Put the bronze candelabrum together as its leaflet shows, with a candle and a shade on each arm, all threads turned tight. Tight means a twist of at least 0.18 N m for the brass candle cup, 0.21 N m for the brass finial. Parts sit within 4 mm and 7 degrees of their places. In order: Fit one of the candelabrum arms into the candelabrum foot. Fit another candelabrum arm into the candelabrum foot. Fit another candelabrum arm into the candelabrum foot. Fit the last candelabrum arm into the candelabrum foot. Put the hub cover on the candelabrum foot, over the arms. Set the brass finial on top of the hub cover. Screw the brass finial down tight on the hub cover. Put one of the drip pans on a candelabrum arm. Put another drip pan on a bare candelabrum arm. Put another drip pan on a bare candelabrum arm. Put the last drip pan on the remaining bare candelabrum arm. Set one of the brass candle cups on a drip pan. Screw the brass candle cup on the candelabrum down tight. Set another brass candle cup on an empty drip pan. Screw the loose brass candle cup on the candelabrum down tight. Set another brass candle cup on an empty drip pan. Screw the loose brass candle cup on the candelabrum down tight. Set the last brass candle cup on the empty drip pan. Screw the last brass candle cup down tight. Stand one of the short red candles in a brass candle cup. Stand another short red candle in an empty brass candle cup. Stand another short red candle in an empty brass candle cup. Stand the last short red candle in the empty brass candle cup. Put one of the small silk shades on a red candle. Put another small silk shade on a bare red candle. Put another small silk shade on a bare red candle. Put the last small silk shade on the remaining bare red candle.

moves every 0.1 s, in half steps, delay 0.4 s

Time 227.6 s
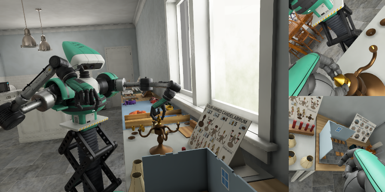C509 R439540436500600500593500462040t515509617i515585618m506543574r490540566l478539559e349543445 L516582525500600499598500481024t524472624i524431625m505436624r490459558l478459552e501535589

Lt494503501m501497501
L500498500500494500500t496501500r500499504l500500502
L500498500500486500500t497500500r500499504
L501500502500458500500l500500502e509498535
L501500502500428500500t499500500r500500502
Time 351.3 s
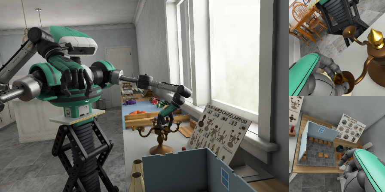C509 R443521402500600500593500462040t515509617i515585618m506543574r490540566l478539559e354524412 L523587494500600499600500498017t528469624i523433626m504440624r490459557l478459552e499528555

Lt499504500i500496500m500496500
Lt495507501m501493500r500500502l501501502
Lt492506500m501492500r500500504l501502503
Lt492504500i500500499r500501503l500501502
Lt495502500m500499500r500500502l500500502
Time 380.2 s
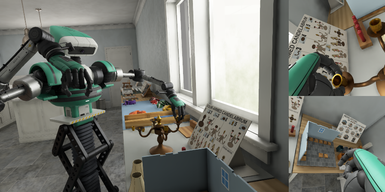C509 R443520402500600500593500462040t515509617i515585618m506543574r490540566l478539559e354524412 L547586533500600501460499592022t515472624i523435625m506435625r490457556l478458551e489519619

L500500500500608500500t500490498i499507498m499505498e541514402
L500500500500606500500t500489497
L500498500502606499500m500505498
L500498500502602499500
L500498500502594499500
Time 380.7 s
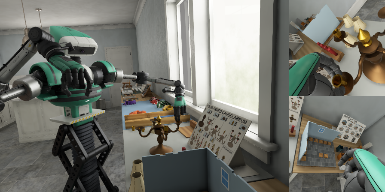C509 R443520402500600500593500462040t515509617i515585618m506543574r490540566l478539559e354524412 L547586533500600500542500591022t515472624i524435625m506435625r490457556l478458551e497525602

L500498500503576501500t500494499i500504499m500503499
L500498500504548499500t500499500i500501500m499500500
L501498502503524498500t500501500i500499500m500499500
Lt500501500i500498500m500498500
Lt500502500i500498500m500498500
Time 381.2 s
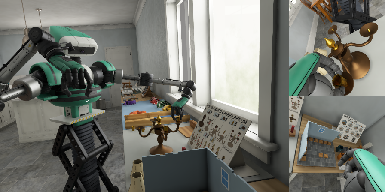C509 R443520402500600500593500462040t515509617i515585618m506543574r490540566l478539559e354524412 L546586532500600499597501525022t515472624i524435625m506435625r490457556l478458551e502525575

L499500503500500500500t500503500i500498500m500497500
Lt500504500i500496500m500495500r500501502l500501501
Lr500502506l501502505
Lt500502500r500501504l500501504
L500500500500496500500r500503504l500501503
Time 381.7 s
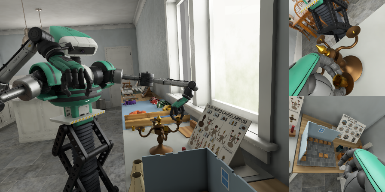C509 R443520402500600500593500462040t515509617i515585618m506543574r490540566l478539559e354524412 L546586533500600500600500509027t515475624i524432626m506433625r490457556l478458551e502525572

L502500499500490500500t500501500r500502504l500500502
L502502499500470500500e500496526
L500502500500436500500l501500502
L499500503500408500500r500500502
L501498504499396498500l500500502
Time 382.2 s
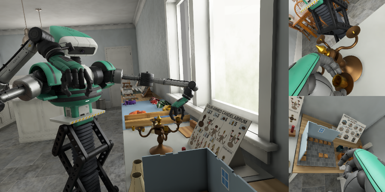C509 R443520402500600500593500462040t515509617i515585618m506543574r490540566l478539559e354524412 L546586533500600500599500511035t515478624i524428626m506428625r490460562l478460556e502525573

L499496503499394498500m501499500r500499501l500500502
L498496501497394499500e466488616
L498498501497394499500
L498500501497394499500
L497498499497398499500
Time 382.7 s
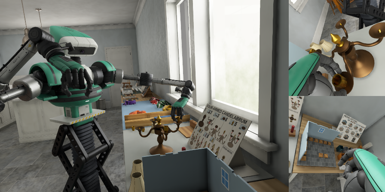C509 R443520402500600500593500462040t515509617i515585618m506543574r490540566l478539559e354524412 L547587533501600501571499570035t515479624i524428626m506428625r490461566l478461558e499526596

L497498499497406499500
L497498499497414499500
L497498499497420499500
L498498497500422500500
L498500497500420500500
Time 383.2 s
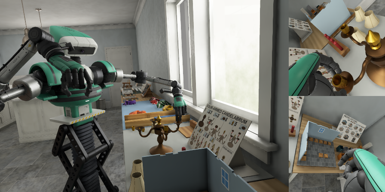C509 R443520402500600500593500462040t515509617i515585618m506543574r490540566l478539559e354524412 L547587533500600501487499599036t515479624i524428626m507427625r490460566l478461559e489521618

L499500498500414500500
L500500500500406500500
L502498499499400498500
L502498499502396499500
L502500499502394499500
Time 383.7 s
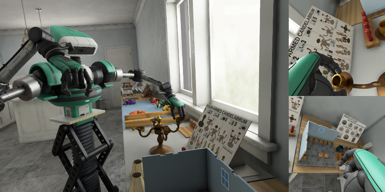C509 R443520402500600500593500462040t515509617i515585618m506543574r490540566l478539559e354524412 L546587533500600501424499565036t515479624i524428626m507427625r490460566l478461559e487520621

L502500499502394499500
L500500500503394501500e536520412
L500500500501396502500t500497500i500504500m500503500
L500498500503402501500t500495500i500506500m500505500
L498502501504414502500i500506500m500505500
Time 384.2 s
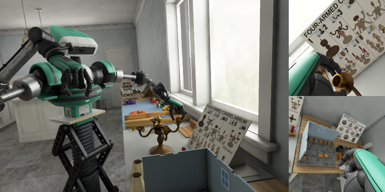C509 R443520402500600500593500462040t515509617i515585618m506543574r490540566l478539559e354524412 L546586533501600499402500481036t515479624i524428626m507427625r490460566l478461559e494527607

L498500501501442502500t500496500i500505500m500505500
L500500500501470502500t500496500m500504500e504500473
L498500501501494502500t500499499m499501499
L498500501500514500500t501494499i499504499m499503499r500500499l501500499
L498500501500550500500t501491498i499506498m500505498r500500497l501500497
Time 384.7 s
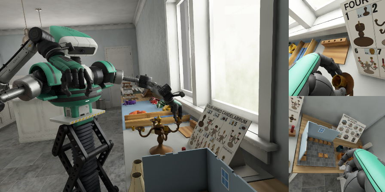C509 R443520402500600500593500462040t515509617i515585618m506543574r490540566l478539559e354524412 L546586533501600500448500415026t515474624i524434626m507432625r490460566l478461559e499532588

L498500501500584500500t501490498
L498500501500602500500i499506498r500500497l501500497
L498500501500604500500t500492498m500503499r500500497
L498500501500604500500t500491497l500500498e471466586
L498500501498606501500t499490497i499507498m500504498r500500497l500500498
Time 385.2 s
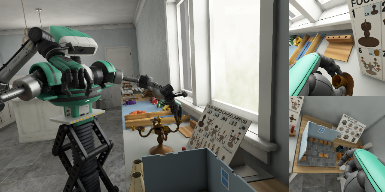C509 R443520402500600500593500462040t515509617i515585618m506543574r490540566l478539559e354524412 L546586533500600500435500424022t516472624i524436626m506435625r490460564l479460557e499529595

L498498501498606501500t499489497l500500498
L498498501498604501500t500487497i498508498m500506498r500499497l500499498
L498498501498598501500t500487496i498509497l500499498
L500500500498590501500
L501500502498584501500r500499499l500499499
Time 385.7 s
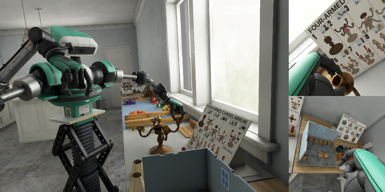C509 R443520402500600500593500462040t515509617i515585618m506543574r490540566l478539559e354524412 L546587533500600500400500507021t516472624i524435625m506435625r490460560l479460554e491522616

L503498501497580499500
L503498501497578499500
L503498501500580500500r499499499
L503498501500584500500t501486496
L503498501498590501500r500499499e533518448
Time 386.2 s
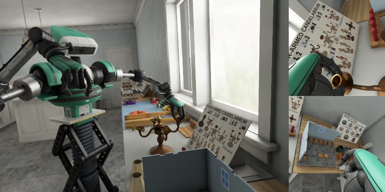C509 R443520402500600500593500462040t515509617i515585618m506543574r490540566l478539559e354524412 L546587533500600501438499579021t515471623i524436625m507434625r490459557l478459552e487519621

L503498501499598503500t500486496
L503498498501604502500
L503498498500606500500
L502498499500604500500e539506388
L502498499501604502500
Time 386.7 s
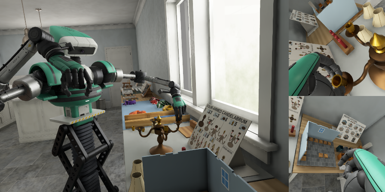C509 R443520402500600500593500462040t515509617i515585618m506543574r490540566l478539559e354524412 L546587533501600500509500600021t516471624i524435625m507435625r490458556l478458551e493523611

L502498499503602501500
L501498497503594501500
L501498497503572501500t499493499i499505499m500503499
L502498499503544501500t501500500i500501500m500501500
L500498500503522501500t500501500i500499500m500499500
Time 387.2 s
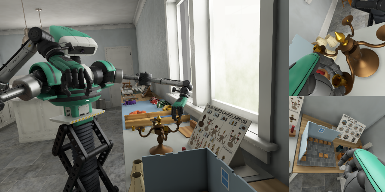C509 R443520402500600500593500462040t515509617i515585618m506543574r490540566l478539559e354524412 L547587533501600499585500552021t516471623i524435625m507435625r490457556l478458551e502525584

L500498500t500502500i500499500m500498500
Lt499502500i500498500m500498500
Lt499502500i500498500m500497500
Lt499503500i500496500m500496500
Lr500500501l500500501
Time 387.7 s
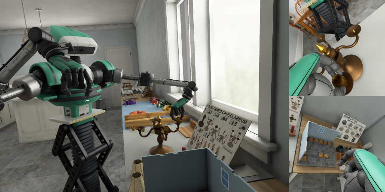C509 R443520402500600500593500462040t515509617i515585618m506543574r490540566l478539559e354524412 L547587532500600500600500509024t517473624i524433626m507434625r490457556l478458551e502525572

Lt499503500r500500503
L500498500500496500500m500499500r500501503l501502505
L498498501500490500500r500502507l500501503
L498500501500460500500
L498500501500422500500t500501501i499499500r499500503l500500502e498504588
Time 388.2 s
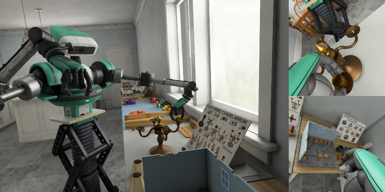C509 R443520402500600500593500462040t515509617i515585618m506543574r490540566l478539559e354524412 L547587533500600500600500509032t516476624i524429626m507429625r490457557l478458552e502525571

L499500503500394500500r500500502l500500503
L501500504497384499500t500501500r500500502l500500502
L499496503497384499500l500500502e466492630
L498496501497384499500
L497498499497388499500
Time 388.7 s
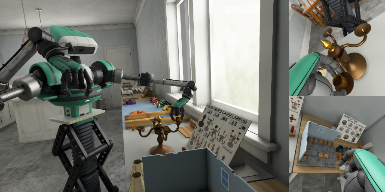C509 R443520402500600500593500462040t515509617i515585618m506543574r490540566l478539559e354524412 L547587532501600501589499545035t515478624i524428626m507428625r490459564l478460556e501526587

L498498501497394499500l501501501
L498498501497402499500
L497498499497410499500
L497500499497418499500
L497500499500420500500
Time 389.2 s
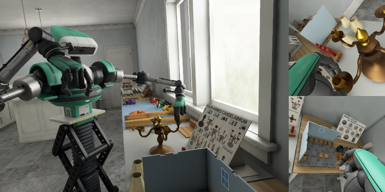C509 R443520402500600500593500462040t515509617i515585618m506543574r490540566l478539559e354524412 L547587533500600501509499600036t515479624i523428626m507428625r490459566l478460559e492522614

L499498498500422500500
L499498498500422500500
L500500500500412500500
L501500497499398498500
L501500497501388497500e533522448
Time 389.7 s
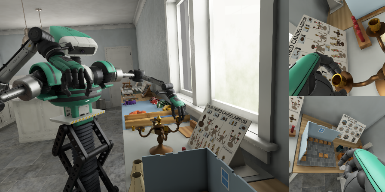C509 R443520402500600500593500462040t515509617i515585618m506543574r490540566l478539559e354524412 L546587533500600501437499578036t515479624i523428626m507428625r490459566l479461559e487519621

L502498499502386499500
L502498499502384499500
L502502499503384501500
L502500499503390501500t500495500i500506500m500505500e530526404
L499500498501402502500
